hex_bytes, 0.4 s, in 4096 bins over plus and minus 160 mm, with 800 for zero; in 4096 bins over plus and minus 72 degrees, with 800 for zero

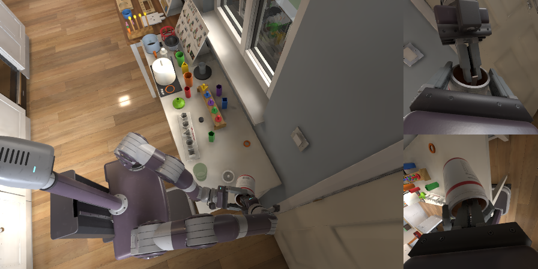R 145 1028 151, -21 85 48, 27 52 -81, 11. L 141 1022 150, 98 -9 -16, -4 76 -65, 82. Base. Camera 1228, -4 90 43, 100 5 0

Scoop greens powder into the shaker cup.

7E08097B76F187A5C3FFC8008008008008008003B5800800800
